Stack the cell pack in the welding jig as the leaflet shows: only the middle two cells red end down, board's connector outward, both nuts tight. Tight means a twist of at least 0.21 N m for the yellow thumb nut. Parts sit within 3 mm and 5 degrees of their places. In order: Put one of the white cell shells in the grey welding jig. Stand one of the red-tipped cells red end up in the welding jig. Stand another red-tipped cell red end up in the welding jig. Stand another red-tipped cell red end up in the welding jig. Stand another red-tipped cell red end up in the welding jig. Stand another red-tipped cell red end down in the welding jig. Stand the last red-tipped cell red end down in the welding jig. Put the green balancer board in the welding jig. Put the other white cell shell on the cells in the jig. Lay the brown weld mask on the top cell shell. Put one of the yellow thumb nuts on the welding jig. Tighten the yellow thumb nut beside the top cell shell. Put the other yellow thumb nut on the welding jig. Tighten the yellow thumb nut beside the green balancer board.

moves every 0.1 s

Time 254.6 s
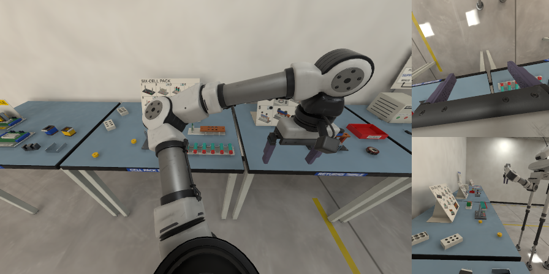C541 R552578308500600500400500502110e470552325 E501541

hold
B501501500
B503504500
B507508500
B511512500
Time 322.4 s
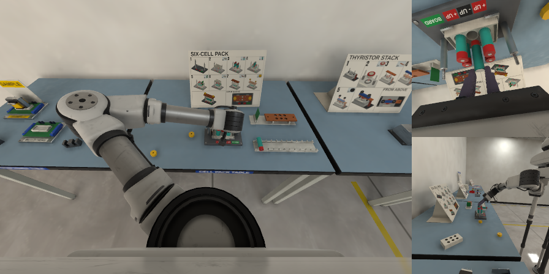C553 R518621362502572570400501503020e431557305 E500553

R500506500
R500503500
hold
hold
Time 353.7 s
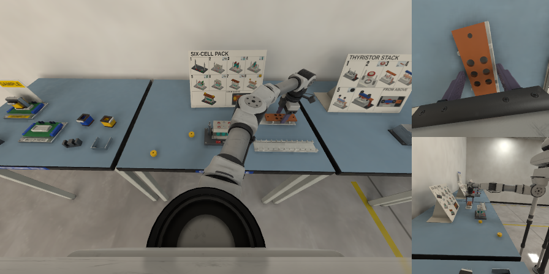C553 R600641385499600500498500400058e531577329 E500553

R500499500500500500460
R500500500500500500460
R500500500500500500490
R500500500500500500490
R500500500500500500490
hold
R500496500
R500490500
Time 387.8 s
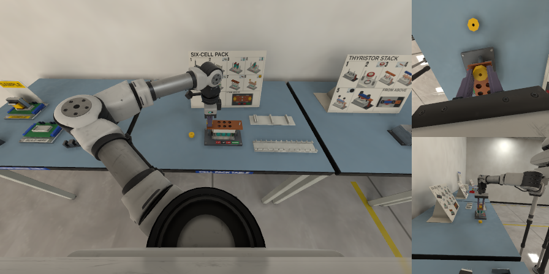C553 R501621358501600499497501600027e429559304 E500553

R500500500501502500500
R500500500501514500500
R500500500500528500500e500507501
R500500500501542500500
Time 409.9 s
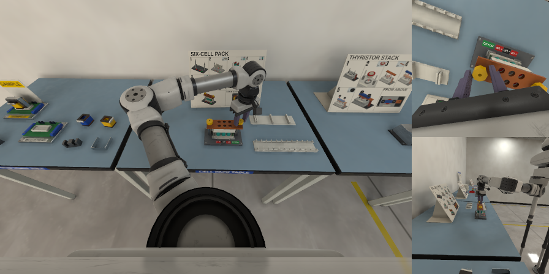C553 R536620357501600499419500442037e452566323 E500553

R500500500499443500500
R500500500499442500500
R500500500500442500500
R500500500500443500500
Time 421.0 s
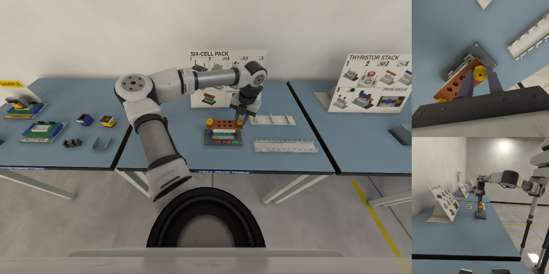C553 R536620357500600499580500440027e453557323 E500553

R499500499500558499500e497514501
R499500499500558499500
R500500499500558499500
R499500499500558499500
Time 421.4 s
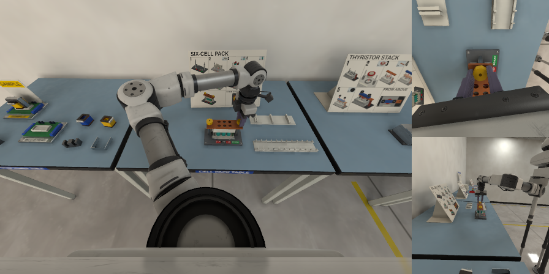C553 R536620357500600499509499400027e452562323 E500553

R499500499500558499500
R499500499500557500500
R499500499500557500500
R499499499500558499500
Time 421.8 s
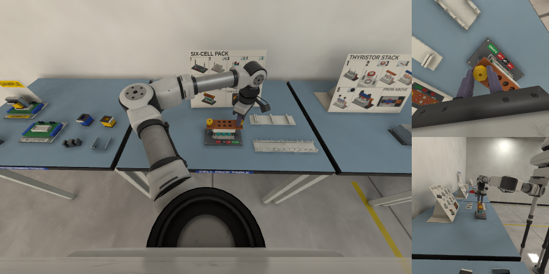C553 R536620357500600499441499419027e452565323 E500553

R499499500500558499500e500510501
R500499500500558499500
R500499500500558499500
R500499500500558499500
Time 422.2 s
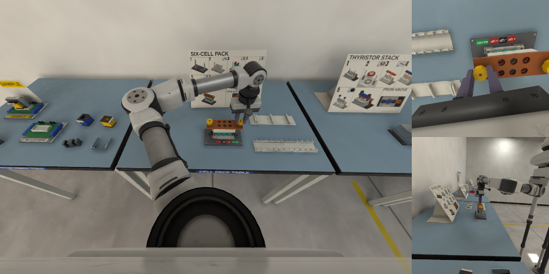C553 R536620357500600499400500500027e452568324 E500553

R500499500500557499500
R500499500500555499500
R500499500500548499500
R500499499500538499510
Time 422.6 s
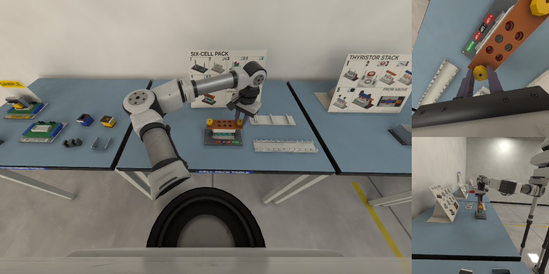C553 R536620357500600499424501565027e452569324 E500553

R500499499500523499500
R500499499500510499500
hold
hold
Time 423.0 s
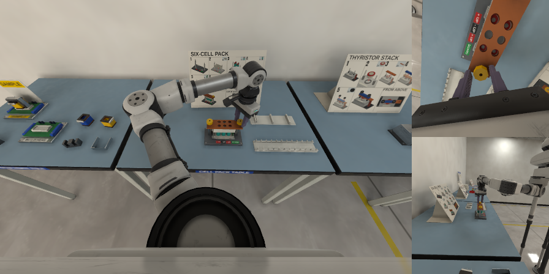C553 R536620357501600499445501584037e452570324 E500553

hold
hold
hold
R500500500500486500500
R500500501500471500500e502501501
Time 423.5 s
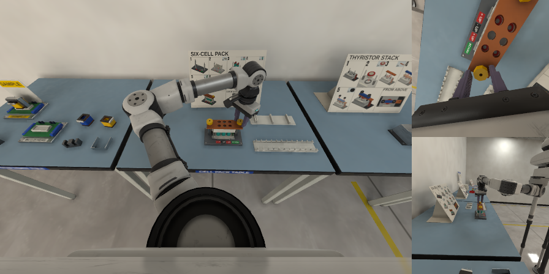C553 R536620357501600499435501576037e452570324 E500553

R500500500499457500500
R500500500499448500500
R500500500500443501500
R500500500500442501500
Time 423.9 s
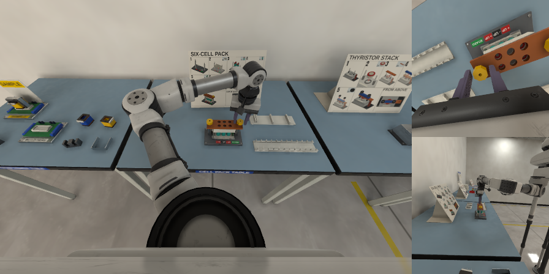C553 R536620357500600499401500511037e452569324 E500553

R500500500499443500500
R499500500499443500500
R500500500500443500500
R500500500500443500500
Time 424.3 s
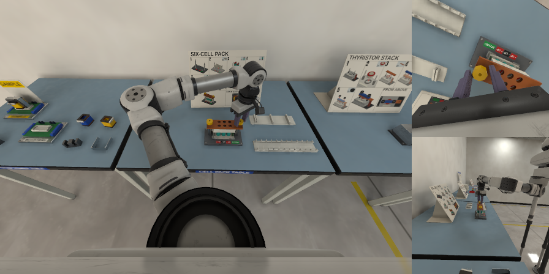C553 R536620357500600499425500434037e452566324 E500553

R500500500500442500500
R500500500500442500500
R500500500500443500500
R500500500499443500500e501497500
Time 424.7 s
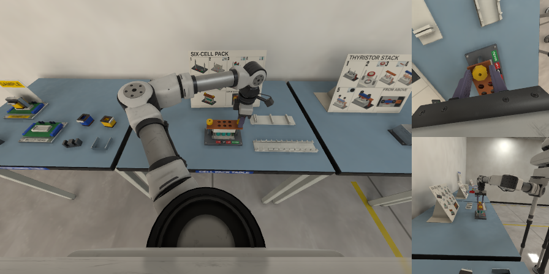C553 R536620357500600499499499400037e452563323 E500553

R500500500499443500500
R500500500500443500500
R500500500500442500500
R500500500500442500500
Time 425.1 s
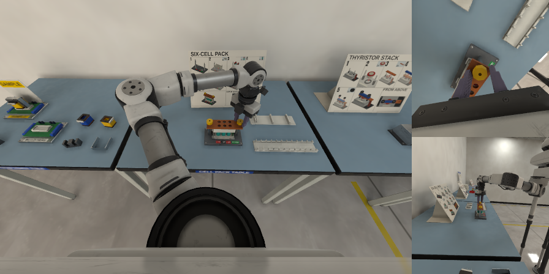C553 R536620357501600499573499432037e452560323 E500553

R500500500499443500500
R500500500499443500500
R500500500500443501500
R500500500500443501500
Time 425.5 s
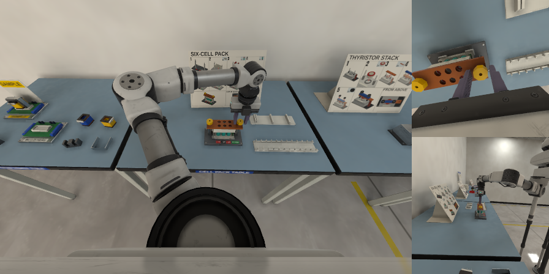C553 R536620357500600499600500508037e453555322 E500553

R500499500500443500500
R499500500500442500500
R500500500499442500500
R500500500499444500500
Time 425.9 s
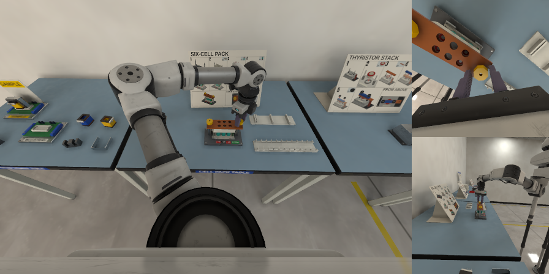C553 R536620357501600499561501579037e454550321 E500553

R500500500500452500500
R500500500500463500500
R500500500500479500500
hold
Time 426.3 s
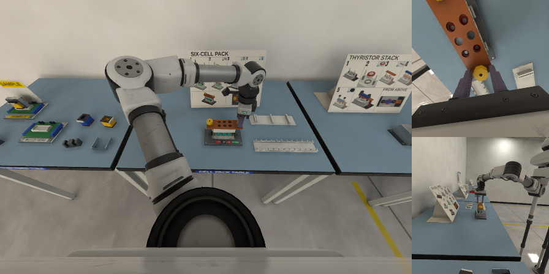C553 R536620357501600499520501598037e455546320 E500553

R500500500500499500500
R500500500500500500463
hold
hold
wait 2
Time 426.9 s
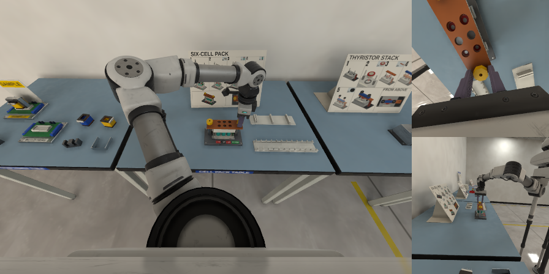C553 R536620357501600499520501598028e455546320 E500553

hold
R500500499499502500500
R500500499500514500500
R500500499500528500500
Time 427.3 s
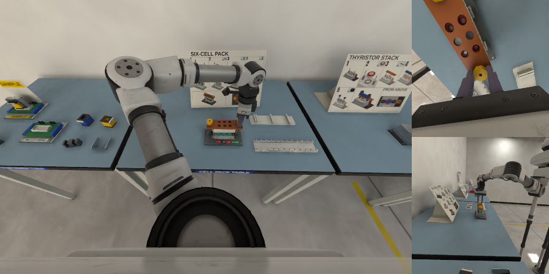C553 R536620357501600499528501596027e455546320 E500553

R500500499500542500500e497514503
R500500499500552500500
R500499499500557500500
R500499499500558500500
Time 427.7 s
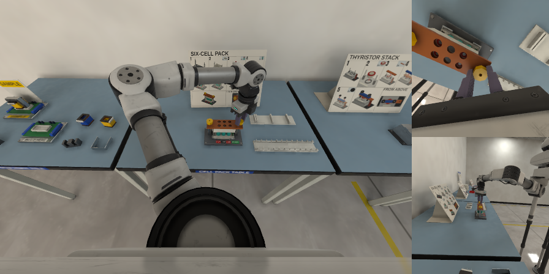C553 R536620357501600499582500557027e454551321 E500553

R500499499500558500500
R500499499501558500500
R500499499501558499500
R500499499500558499500
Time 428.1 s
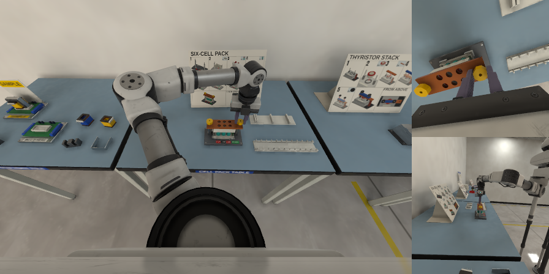C553 R536620357500600499597499477027e453556322 E500553

R499499499500558500500
R499499499500558499500e499512502
R499499499500558499500
R499499499500558499500
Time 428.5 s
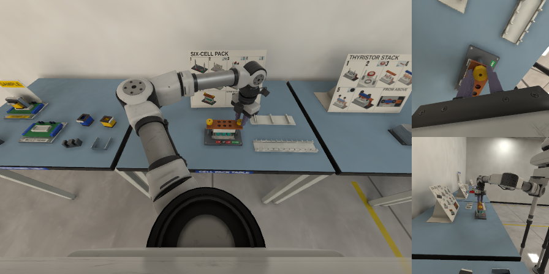C553 R536620357500600499549499413027e453561323 E500553

R499499499500558500500
R499499499500558500500
R499499499500558499500
R499499499500558499500
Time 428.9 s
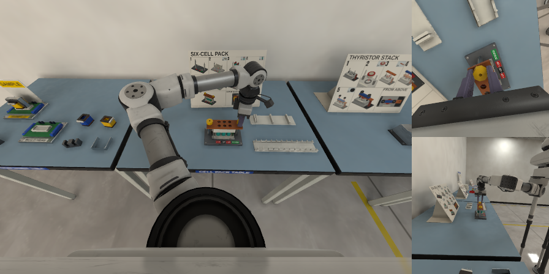C553 R536620357500600499478499402027e452564323 E500553

R499499500501557499500e498510500
R499499500501557499500
R499499500501558499500
R499499500500558499500
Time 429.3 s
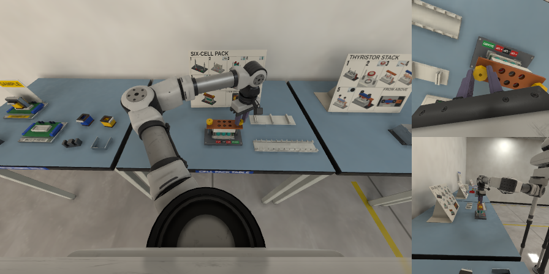C553 R536620357500600499409499459027e452566324 E500553

R500499500500558499500
R500499500500558499500
R500499500500558499500
R500499500500556499500
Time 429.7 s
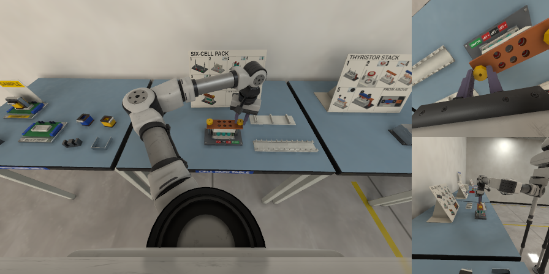C553 R536620357500600499409500541027e453568324 E500553

R500499500500548499500e499508500
R500499500500537499510
R500499500500522499500
R500499500500510499500
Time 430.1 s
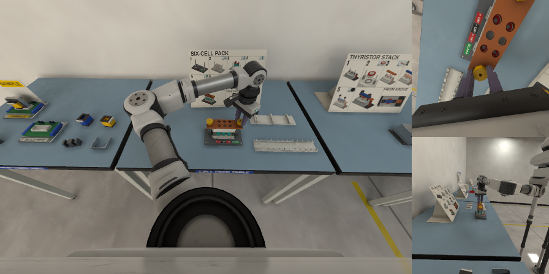C553 R536620357500600499443500582027e453570324 E500553

hold
hold
hold
hold
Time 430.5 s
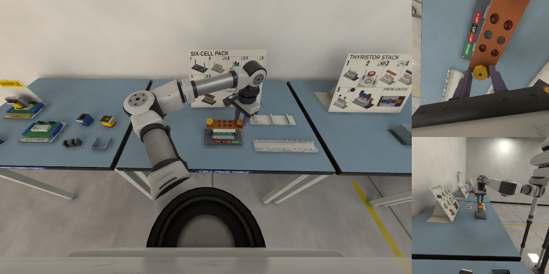C553 R536620357500600499445501584037e452570324 E500553

hold
hold
R500500500499486500500
R500500500499471500500
R500500500500457500500
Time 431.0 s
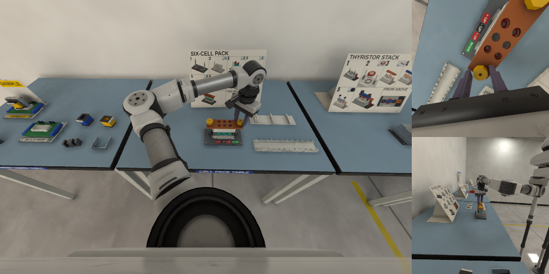C553 R536620357501600499425501566037e452570324 E500553

R500500500500448500500
R500500500500443500500
R500500500500442500500
R500500500499443500500
